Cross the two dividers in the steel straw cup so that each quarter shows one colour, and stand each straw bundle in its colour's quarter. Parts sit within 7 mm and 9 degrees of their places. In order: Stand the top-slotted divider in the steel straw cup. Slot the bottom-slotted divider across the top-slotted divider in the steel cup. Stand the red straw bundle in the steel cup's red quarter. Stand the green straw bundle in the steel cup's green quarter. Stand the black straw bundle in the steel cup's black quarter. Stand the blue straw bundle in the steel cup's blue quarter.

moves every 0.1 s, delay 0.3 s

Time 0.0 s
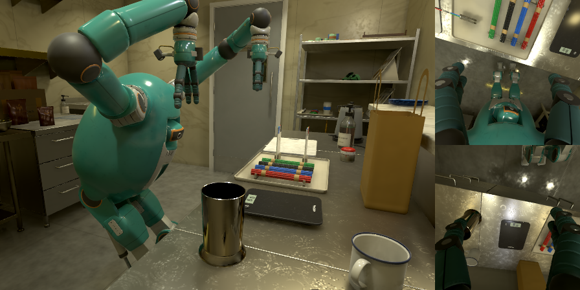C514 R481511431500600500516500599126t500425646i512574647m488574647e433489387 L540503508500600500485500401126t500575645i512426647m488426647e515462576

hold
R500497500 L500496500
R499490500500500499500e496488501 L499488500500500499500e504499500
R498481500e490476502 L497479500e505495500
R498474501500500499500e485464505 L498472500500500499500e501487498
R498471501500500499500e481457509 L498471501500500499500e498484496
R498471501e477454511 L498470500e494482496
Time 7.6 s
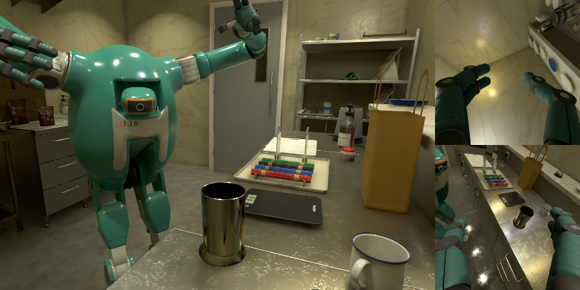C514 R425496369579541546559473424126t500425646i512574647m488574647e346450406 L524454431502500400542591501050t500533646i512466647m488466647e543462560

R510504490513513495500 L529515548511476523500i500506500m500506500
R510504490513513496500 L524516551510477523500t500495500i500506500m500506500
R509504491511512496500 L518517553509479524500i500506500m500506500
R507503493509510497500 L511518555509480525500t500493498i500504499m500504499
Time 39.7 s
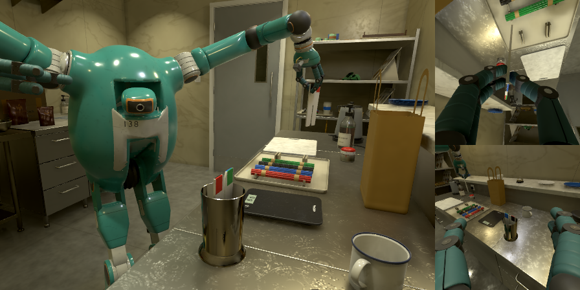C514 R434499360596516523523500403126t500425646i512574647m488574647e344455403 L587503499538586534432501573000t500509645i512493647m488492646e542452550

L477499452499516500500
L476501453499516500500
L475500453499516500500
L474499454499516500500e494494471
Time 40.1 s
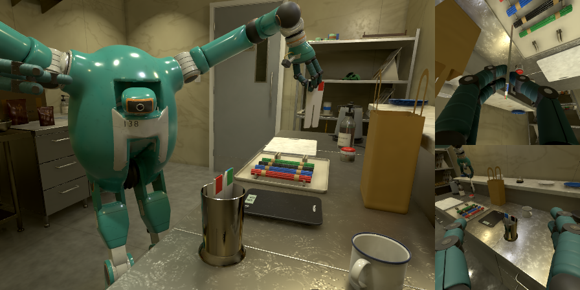C514 R434499360596516523523500403126t500425646i512574647m488574647e344455403 L579501477545586524451502587000t500509645i512493647m488492646e541448538

L472499455499516500500e492493471
L471499455499516500500e492496472
L470498456499516500500e491497472
L469500457499515500500e490498472
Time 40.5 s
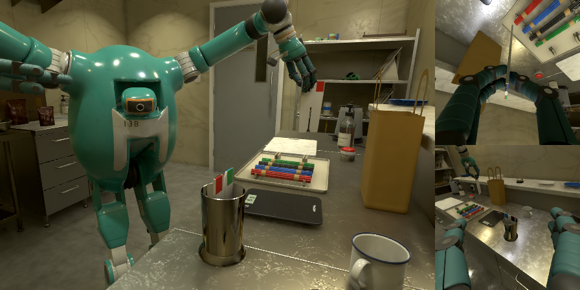C514 R434499360596516523523500403126t500425646i512574647m488574647e344455403 L568501456549586511474502596000t500509645i512493647m488492646e540446525

L468501458499515500500e489498472
L467499459499516500500
L465499460499516500500
L464499461499515500500
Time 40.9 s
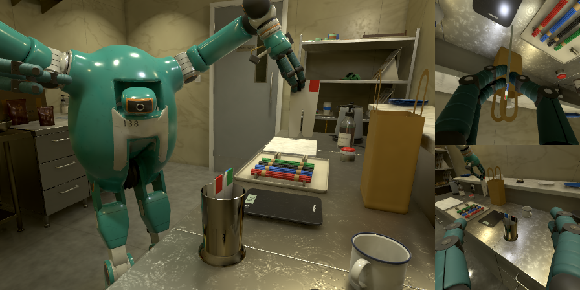C514 R434499360596516523523500403126t500425646i512574647m488574647e344455403 L554501437550586499497503600000t500509645i512493647m488492646e535445512

L464499461499515500500
L464499462499515500500e482500473
L463500463499515500500e481500474
L460499465499513500500e479501474
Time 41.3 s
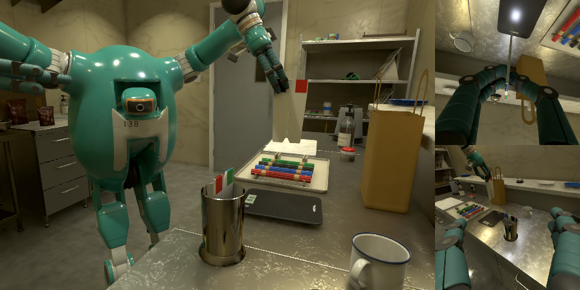C514 R434499360596516523523500403126t500425646i512574647m488574647e344455403 L539501419548586486520504598000t500509645i512493647m488492646e530445500

L458500467500511500500e477503473
L457498468499509500500e474503473
L458500469500506501500e471505472
L464500468500504500500
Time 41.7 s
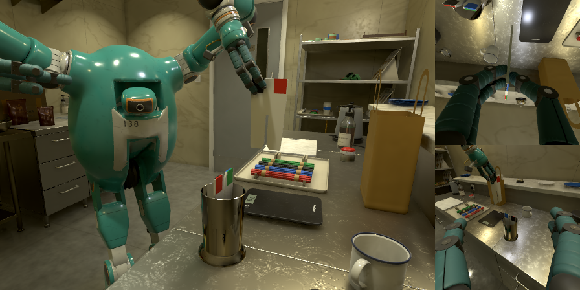C514 R434499360596516523523500403126t500425646i512574647m488574647e344455403 L522501403544586476541505591000t500509645i512493647m488492646e521446488

L473500469
L482500475499501500500
L488500482
L495500491
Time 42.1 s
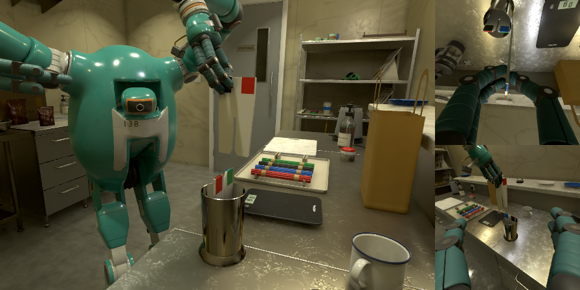C514 R434499360596516523523500403126t500425646i512574647m488574647e344455403 L504501389541587472549505587000t500509645i512493647m488492646e508448475

hold
hold
hold
hold
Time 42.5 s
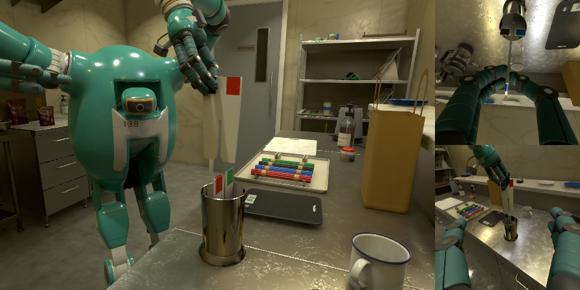C514 R434499360596516523523500403126t500425646i512574647m488574647e344455403 L498501381541587471550505586000t500509645i512493647m488492646e499452469

L501506499500499499500
L503514498500497499500
L503521498500497499500
L501524498500497499500
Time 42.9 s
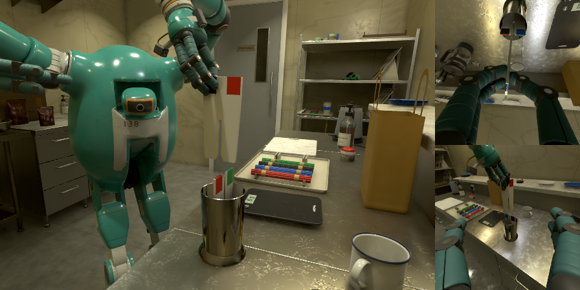C514 R434499360596516523523500403126t500425646i512574647m488574647e344455403 L499501381541586471550506586000t500509645i512493647m488492646e500452469

L500530499e499510495
L500534499
L500535500
L500535500501500500500
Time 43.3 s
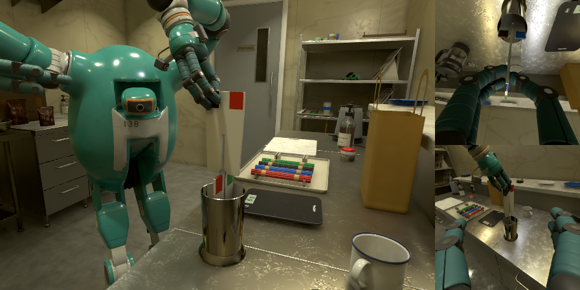C514 R434499360596516523523500403126t500425646i512574647m488574647e344455403 L500509380543586472547505588000t500509645i512493647m488492646e500456467

L500529500
L500525500
L500525500
L500529500e500512496
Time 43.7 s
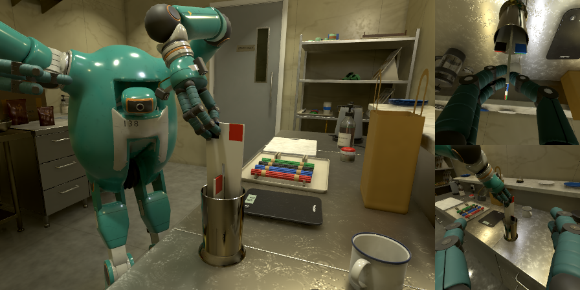C514 R434499360596516523523500403126t500425646i512574647m488574647e344455403 L500524380544586473546504589000t500509645i512493647m488492646e501462465

L500531500
L499530500
L500523500
L500516500
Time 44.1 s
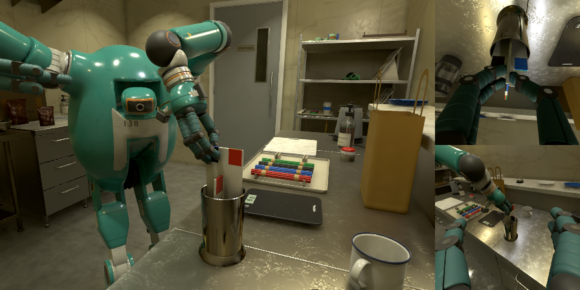C514 R434499360596516523523500403126t500425646i512574647m488574647e344455403 L500536380544586473546504589000t500509645i512493647m488492646e501468463

L500508500
hold
hold
Lt500491496i500507497m500507497
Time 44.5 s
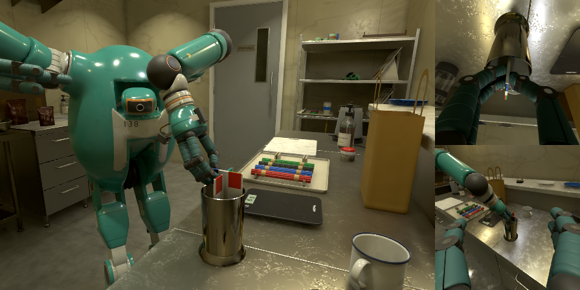C514 R434499360596516523523500403126t500425646i512574647m488574647e344455403 L500546380544586473546504588000t500509645i512493647m488492646e501473462

Lt500497499i500503499m500502499
L500500500t500501500i500499500m500499500
Lt500502500i500498500m500498500
Lt500503500i500497500m500497500
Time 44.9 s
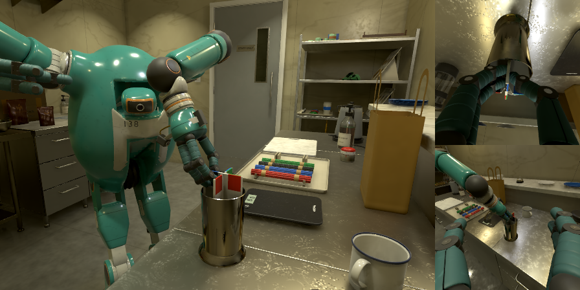C514 R434499360596516523523500403126t500425646i512574647m488574647e344455403 L499547380544586473546504588000t500509645i512493647m488492646e501474462

Lt500504500i500496500m500496500
Lt500505500i500494500m500495500
Lt500503500
Lt500502500
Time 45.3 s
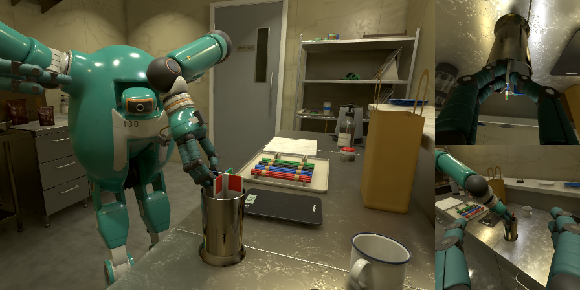C514 R434499360596516523523500403126t500425646i512574647m488574647e344455403 L499547380544586473546504588005t500512645i512490647m488490646e501474462

hold
L500498500
L498490501
L497481504
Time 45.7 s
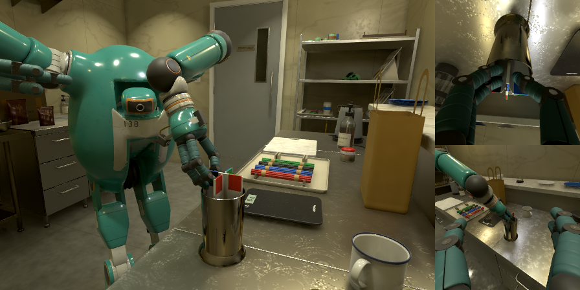C514 R434499360596516523523500403126t500425646i512574647m488574647e344455403 L499547380544586473546504588013t500516645i512485647m488486646e501474462

L500472511
L508469520500500501500e518472517
L523477528500500503500e531473525
L536490534500500504500t500504500i500496500m500496500e541482532
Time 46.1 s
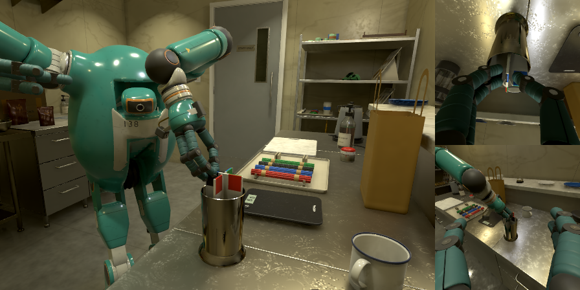C514 R434499360596516523523500403126t500425646i512574647m488574647e344455403 L499541381544586473547504588014t500516645i512485647m488485646e501471463

L541501537501500506500t500509500i500491500m500491500e545492536
L542501536501501507500e543495540
L541506537501501508500e540500542
L540508537500501508500e536502543
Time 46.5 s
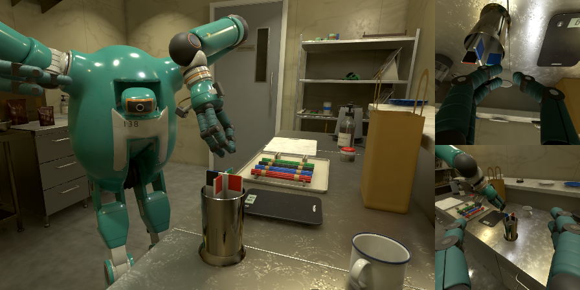C514 R434499360596516523523500403126t500425646i512574647m488574647e344455403 L510533394540587473547506588017t500518645i512483647m488484646e514461473

L540508538500500507500
L539509539501500507500
L538508539501500508500
L537508540500500508500
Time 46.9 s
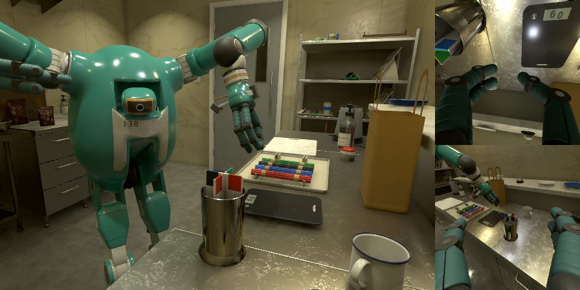C514 R434499360596516523523500403126t500425646i512574647m488574647e344455403 L528536410529592473547511588031t500525645i512476647m488477646e532460491

L535508541500500508500e516505548
L534509543500500508500e512505546
L533509543500500508500e509506546
L532510544500500508500e507508544
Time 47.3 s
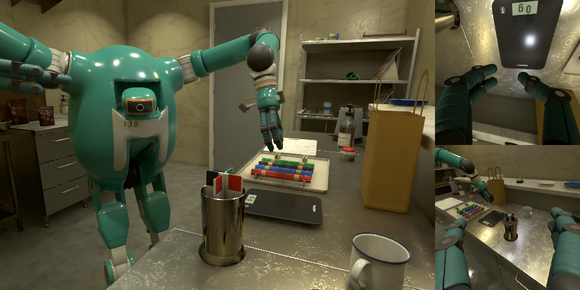C514 R434499360596516523523500403126t500425646i512574647m488574647e344455403 L544540427518595473545516588031t500525645i512476647m488476646e544463511

L531509545500500508500e504508543
L530510546500500508500e501508540
L529510546499500508500e499506536
L528515546499499508500
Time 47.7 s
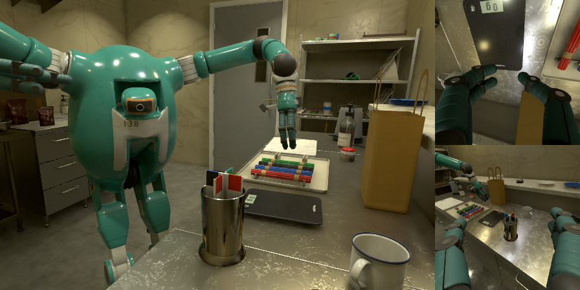C514 R434499360596516523523500403126t500425646i512574647m488574647e344455403 L558544446506596473543522588031t500525645i512476647m488476646e548466531

L526523544500499508500
L524525539500500506500
L518533529500500505500
L512536518
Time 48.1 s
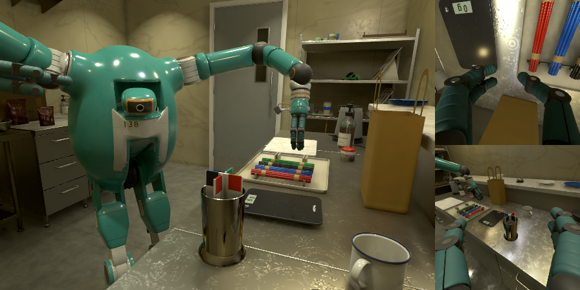C514 R434499360596516523523500403126t500425646i512574647m488574647e344456403 L570550466494596472539528588031t500525645i512476647m488476646e548469548

L506530507500500501500
L502521500
L500511499
hold
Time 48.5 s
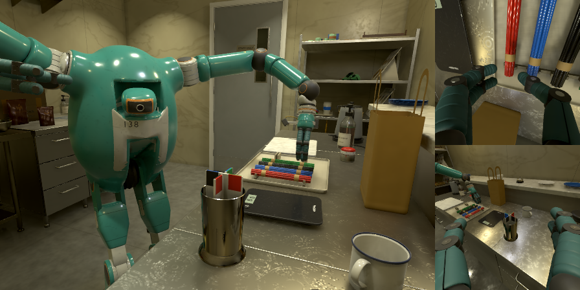C514 R434499360596516523523500403126t500425646i512574647m488574647e343455403 L577564477488595472537530588031t500525645i512476647m488476646e549475552

L500500500
hold
L500501499
L499507496
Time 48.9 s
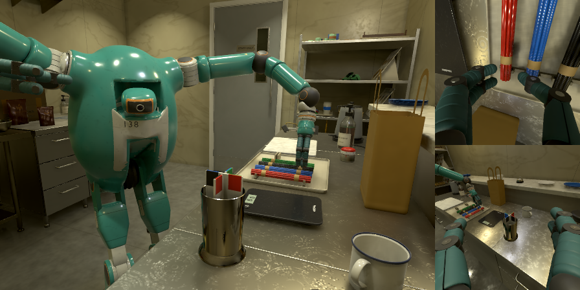C514 R434499360596516523523500403126t500425646i512574647m488574647e343455403 L577568477488595472537530588032t500525645i512476647m488476646e550478551

L498514493501500501500
L498518492e503507485
L497519492501501501500
L498516494
L498514497
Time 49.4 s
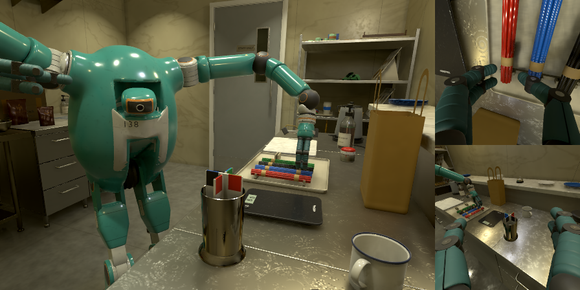C514 R434499360596516523523500403126t500425646i512574647m488574647e344455403 L576571476487595473537530588032t500525645i512476647m488476646e550480548

L500507499
L499503499
hold
L500502500
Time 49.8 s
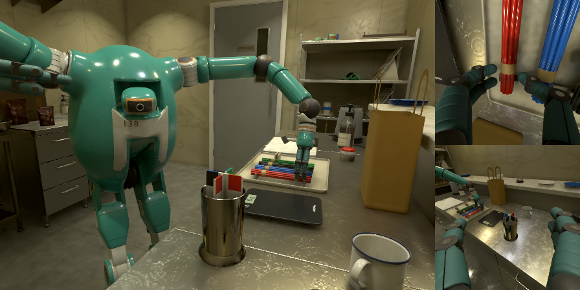C514 R434499360596516523523500403126t500425646i512574647m488574647e344455403 L575578473486595474537530588031t500525645i512476647m488476646e551483544

Lt500497500i500505499m500504500
Lt500489500i500512499m500512500
Lt500498500i500503500m500502500
Lt500496499i500504499m500503499
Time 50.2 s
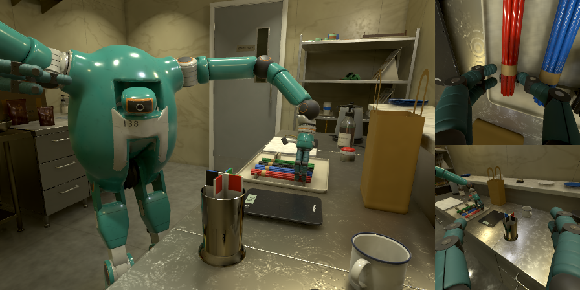C514 R434499360596516523523500403126t500425646i512574647m488574647e344455403 L575579473487596474537529588031t500524645i512476647m488476646e551483543

L500499500t500496497m500503498
L500491500t500492497i500506498m500507498
L500481500t500492498i500507498
L499469498499500499500t500492498i500508498m500507499
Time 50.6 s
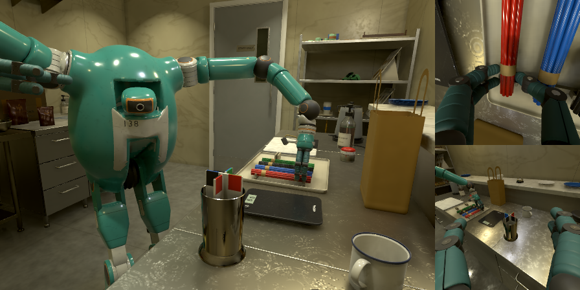C514 R434499360596516523523500403126t500425646i512574647m488574647e344455403 L575579473486596474537530588022t500520645i512481647m488480647e551483543

L497460496499501497500t500491497m500507498
L495454492499504494500e495476510
L494451488498506491500e494476509
L492453484497507487500e494480510
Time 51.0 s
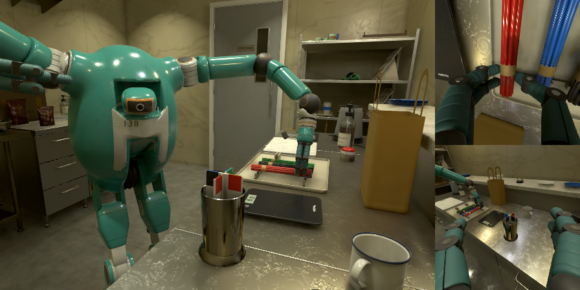C514 R434499360596516523523500403126t500425646i512574647m488574647e344455403 L575571473487595473537530588019t500519645i512482646m488482646e550480546

L491456481496508485500e494482509
L488462479495508485500
L488461477494508485500
L488462475493508485500
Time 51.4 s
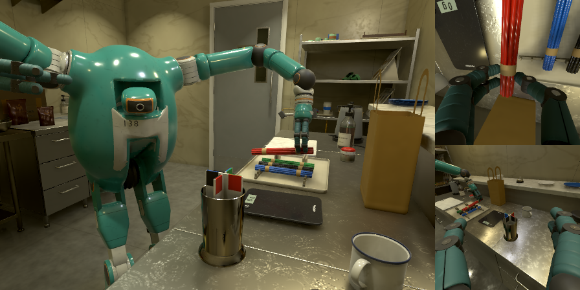C514 R434499360596516523523500403126t500425646i512574647m488574647e344455403 L573550467498595470548527583019t500519645i512482647m488482646e548470551

L487465474493508485500
L485467472492507485500
L484468471492507486500
L483469469491507486500
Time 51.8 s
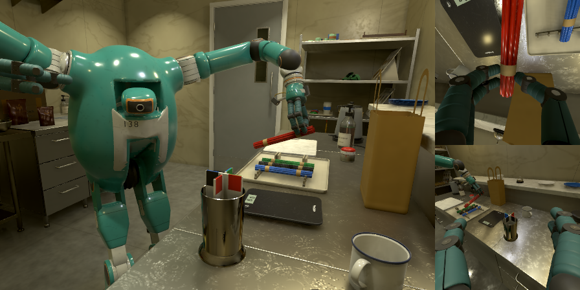C514 R434499360596516523523500403126t500425646i512574647m488574647e344455403 L569534457516591461563521574019t500519645i512482647m488482646e546465552

L482471468490508486500e499491487
L481474467490507486500e500493484
L480476466489507487500e501496481
L478481465489507488500
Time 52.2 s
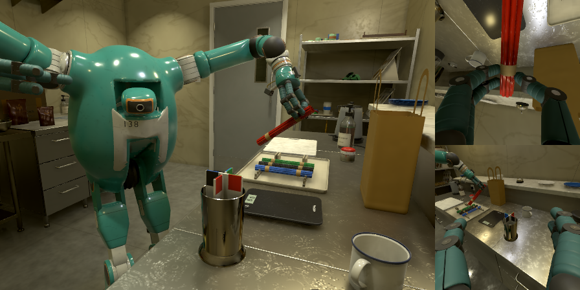C514 R434499360596516523523500403126t500425646i512574647m488574647e344455403 L562519444530580448575515565019t500519645i512482647m488482646e546462549

L477481464488507487500
L476482463487506488500
L474486463487506489500
L473488463486506489500
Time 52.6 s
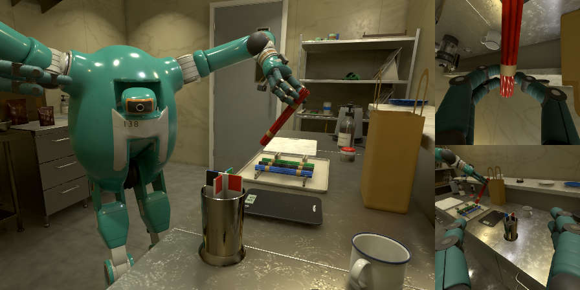C514 R434499360596516523523500403126t500425646i512574647m488574647e344456403 L553508429537563432584508554019t500519645i512482647m488482646e546460541

L472489462485507490500
L470491462485507491500e500516465
L469493463485506491500e497519462
L467494463485506491500e495523460
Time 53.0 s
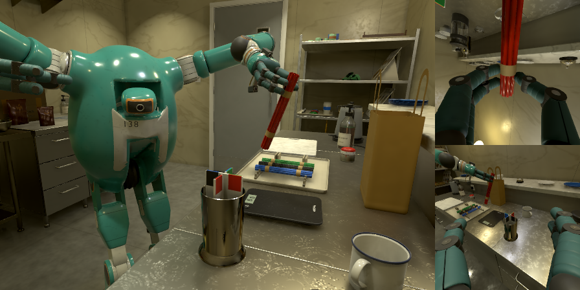C514 R434499360596516523523500403126t500425646i512574647m488574647e344455403 L542501412540542418589503545019t500519645i512482647m488482646e547463528

L466495463485505493500e492525459
L463498464487505495500e488523457
L461496466490504496500
L465498468494502498500
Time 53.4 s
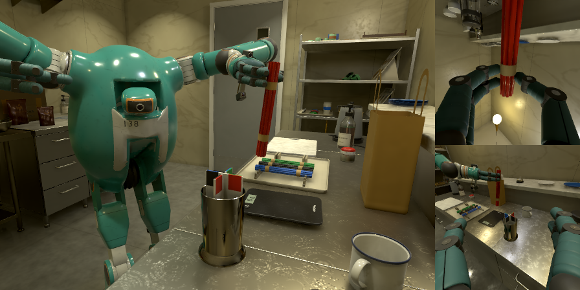C514 R434499360596516523523500403126t500425646i512574647m488574647e344455403 L528497396535517408593501536019t500519645i512482647m488482646e546471512

L472498469497501499500
L481499475
L488500483
L494500492
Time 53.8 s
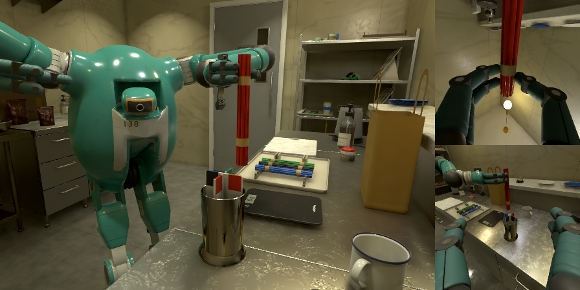C514 R434499360596516523523500403126t500425646i512574647m488574647e344455403 L512495381530501405595501530019t500519645i512482647m488482646e539479494

hold
hold
hold
L502508499501500500500e499499499
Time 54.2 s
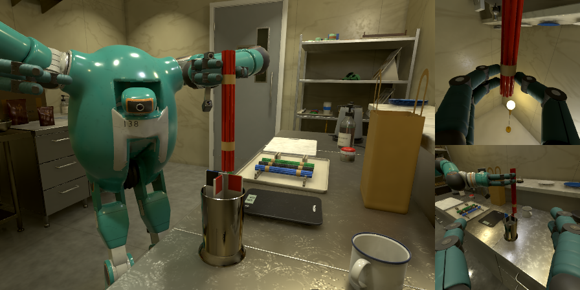C514 R434499360596516523523500403126t500425646i512574647m488574647e344455403 L505495373530500405595500530019t500519645i512482647m488482646e534481486

L503516497503500500500
L502525498
L501534499501500501500
L501541500t500491497i500508497m500506498
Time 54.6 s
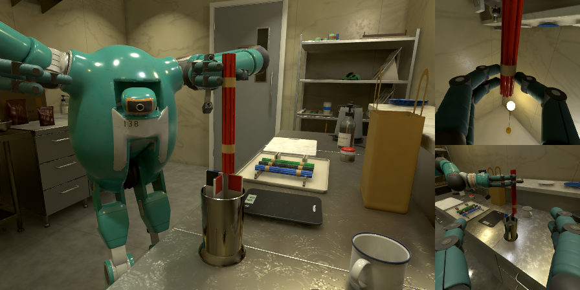C514 R434499360596516523523500403126t500425646i512574647m488574647e344455403 L506497372530501405595500530019t500519645i512482647m488482646e534481486

L500544501e497527497
L500547502e496527497
L499546502
L500542501
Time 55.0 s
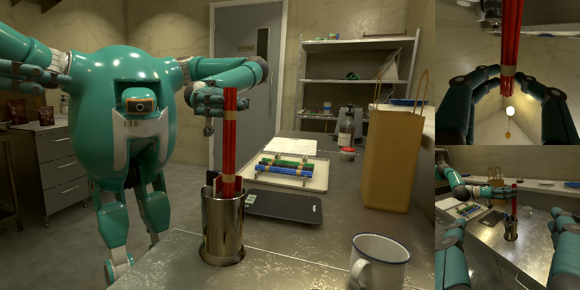C514 R434499360596516523523500403126t500425646i512574647m488574647e344455403 L507513372530503405595500530019t500519645i512482646m488482646e534489485

L500535500
L500526500
L500517500
L500508500
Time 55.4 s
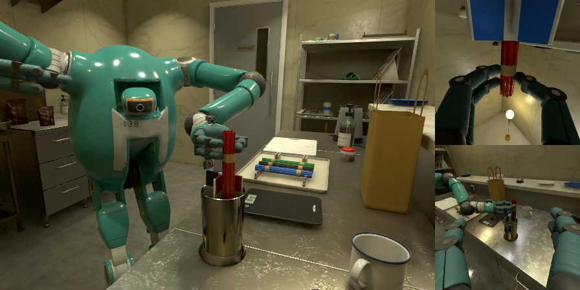C514 R434499360596516523523500403126t500425646i512574647m488574647e344455403 L506531373530503405595500530019t500519645i512483646m488482646e532502484

hold
hold
Lt500493498i500506498m500505499
Lt500498499i500502499m500502499
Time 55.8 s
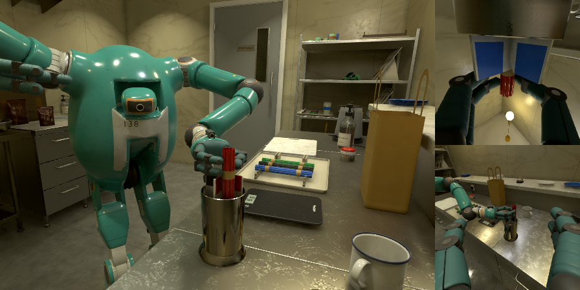C514 R434499360596516523523500403126t500425646i512574647m488574647e344455403 L506538373530503405595500530019t500519645i512483646m488482646e530508484

Lt500501500i500499500m500499500
Lt500502500i500498500m500498500
Lt500502500i500497500m500497500
Li500498500
L500500502i500498500e500496499
L498498509t500501500
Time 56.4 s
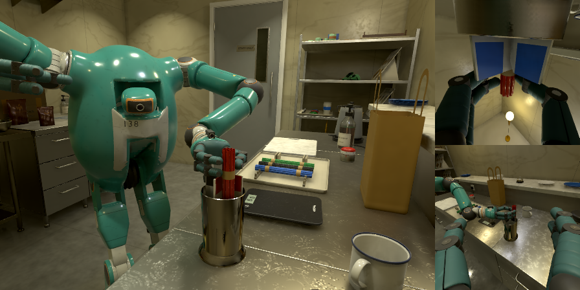C514 R434499360596516523523500403126t500425646i512574647m488574647e344455403 L506538373530503405595500530022t500521645i512481646m488481646e530508484

L494494517
L492492529t500501500
L494490537m500499500
L507492542502499500500e520489526
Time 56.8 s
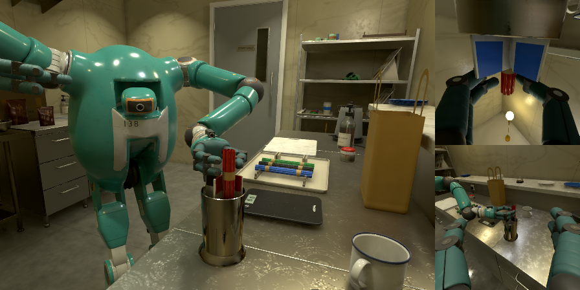C514 R434499360596516523523500403126t500425646i512574647m488574647e344455403 L506537374530503405595500530026t500522645i512479646m488479646e531506485

L521496542504498501500t500502500i500498500m500498500e524484533
L532499539507498502500e524481539
L538502536509497504500i500498500e522478542
L539502536511496505500m500499500e518474542
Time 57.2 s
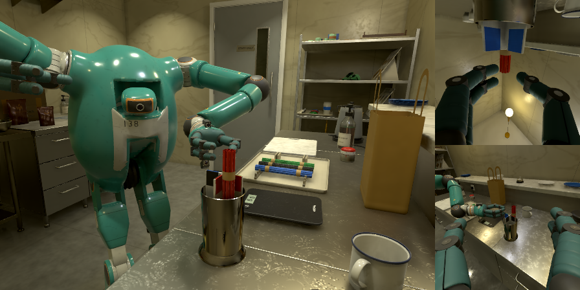C514 R434499360596516523523500403126t500425646i512574647m488574647e344455403 L505534389530504405595500530027t500523645i512479646m488478646e538504493

L537503537512496506500e515472542
L536503536513496507500e511471542
L536504536513495508500e507471542
L536504537513495509500e503471542
